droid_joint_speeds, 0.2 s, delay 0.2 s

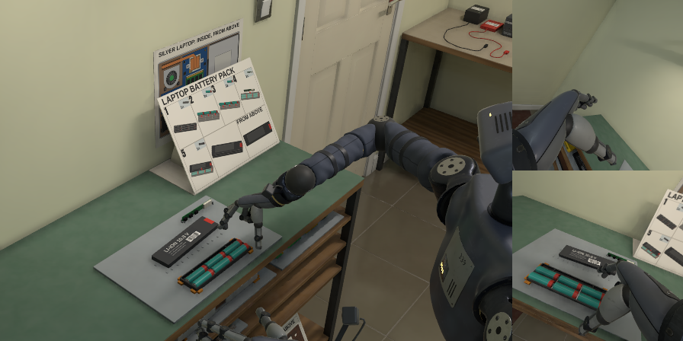R joints 61 71 -72 119 39 -67 100, 544 -315 76, 22 29 -93, 80 -60 0, 96, tips 15 -12 123, 24 106 124, 6 102 126, -10 40 66, -21 39 59. L joints 20 17 9 133 35 -63 70, 550 204 315, 59 -79 -17, -80 -55 -23, 96, tips 15 12 123, 21 -106 124, 4 -106 125, -13 -107 122, -28 -104 102. Torso joints 630. Camera 554 959 1113, -2 -83 -55, -100 -1 7

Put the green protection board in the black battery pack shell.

[0.03, 0.02, 0.02, -0.07, 0.05, 0.02, -0.11, 0.00, 0.000, 0.000, 0.000, 0.000, 0.000, 0.000, 0.000, 0.000, 0.000, 0.000, 0.000, 0.000, 0.000, 0.000, 0.000, 0.00, 0.00, 0.00, 0.00, 0.00, 0.00, 0.00, 0.00, 0.000, 0.000, 0.000, 0.000, 0.000, 0.000, 0.000, 0.000, 0.000, 0.000, 0.000, 0.000, 0.000, 0.000, 0.000, 0.000]
